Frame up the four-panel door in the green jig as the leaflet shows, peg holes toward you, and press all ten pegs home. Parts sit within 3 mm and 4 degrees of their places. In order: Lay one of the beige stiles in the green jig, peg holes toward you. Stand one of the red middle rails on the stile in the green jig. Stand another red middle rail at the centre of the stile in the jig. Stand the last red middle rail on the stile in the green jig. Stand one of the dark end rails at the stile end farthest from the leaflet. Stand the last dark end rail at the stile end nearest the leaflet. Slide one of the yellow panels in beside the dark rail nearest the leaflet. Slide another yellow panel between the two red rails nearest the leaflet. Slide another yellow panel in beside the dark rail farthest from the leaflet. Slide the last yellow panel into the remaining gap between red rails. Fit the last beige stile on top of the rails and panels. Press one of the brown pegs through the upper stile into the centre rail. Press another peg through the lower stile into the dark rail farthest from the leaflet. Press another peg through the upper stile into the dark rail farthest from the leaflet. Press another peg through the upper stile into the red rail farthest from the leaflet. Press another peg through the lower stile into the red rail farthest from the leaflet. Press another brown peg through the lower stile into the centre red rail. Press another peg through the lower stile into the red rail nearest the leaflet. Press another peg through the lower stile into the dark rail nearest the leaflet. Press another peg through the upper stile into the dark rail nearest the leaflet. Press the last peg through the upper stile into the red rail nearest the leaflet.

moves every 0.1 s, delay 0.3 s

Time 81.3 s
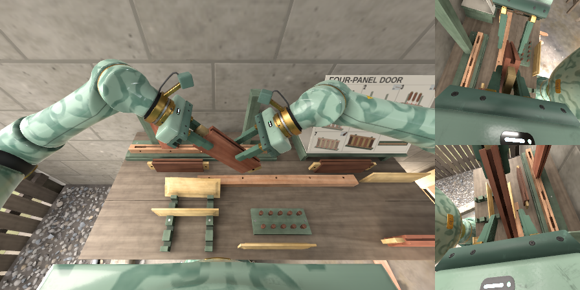C552 R514585311430571500500500600046e619550280 L496578312569572500500500400024e394564288 E500551

R551512492500500485500 L489503525500500516500
R552513492499500485500 L489503525501500517500
R553514492499500485500 L489503526501500517500
R553514492500500485500 L489502526501500517500
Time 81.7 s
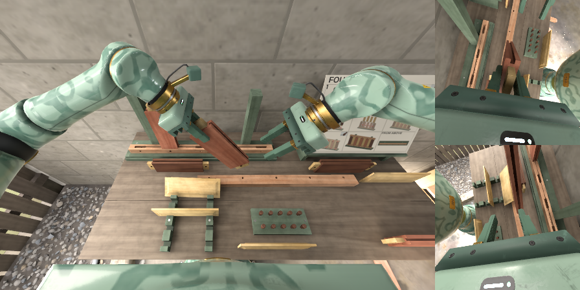C552 R536584308441581501501499600046e629543265 L492580322553585500500500400024e400553295 E500551

R551513492500499485500 L488502526501500516500
R544511492500499487500 L488501526501500516500
R533509494499500490500 L488501526500500516500
R522506496499500493500 L489502528500500516500
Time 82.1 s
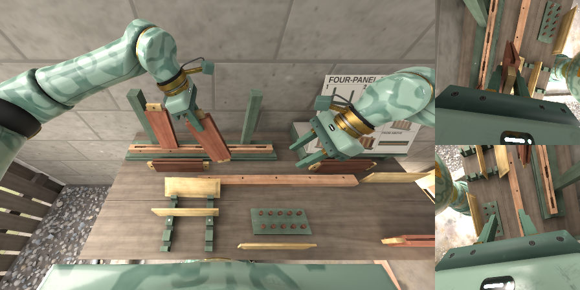C552 R556589306457590501501500600046e633541256 L487582331532595500499500400024e406545300 E500551

R510502499500500496500 L491504531501500514500
L494506530501500510500
L496507525501500505500
L499506516
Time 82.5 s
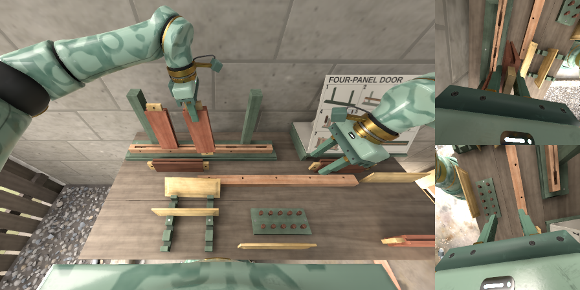C552 R570593304470595500500500600046e636541249 L482583343508600500499500400024e417534304 E500551

L500503507
L500500501
hold
R500500499
